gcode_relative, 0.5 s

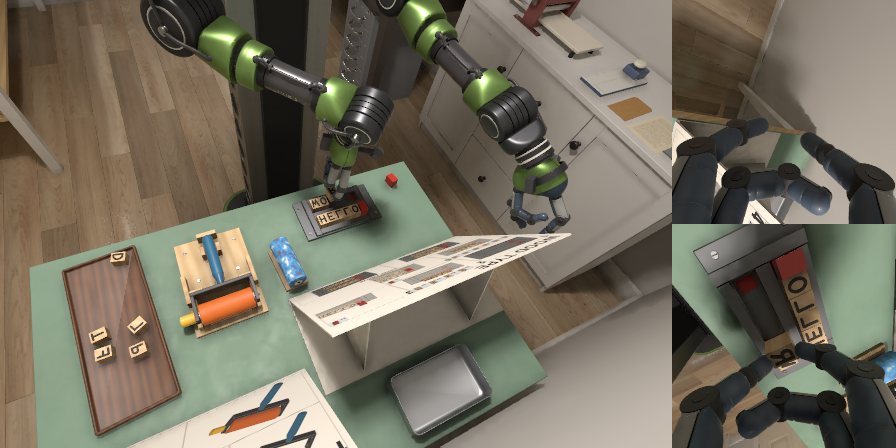R 300 -17 73, 14 -22 -97, 93 -30 20, 0, tips 0 -19 145, 12 18 147, -12 -22 98. L 571 301 145, 48 9 -87, 82 30 48, 8, tips 0 24 146, 12 -23 147, -12 21 97. Base. Camera 726 -272 719, -44 30 -85, 40 91 12

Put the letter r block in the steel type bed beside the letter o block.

T1 G91 G1 X-1.6 Y0.2 Z-16.2 A-0.8 B1.1 C-0.1 S0.6
T2 G91 G1 X-0.4 Y-0.3 Z0.3 A0.0 B0.0 C0.0 S8.0
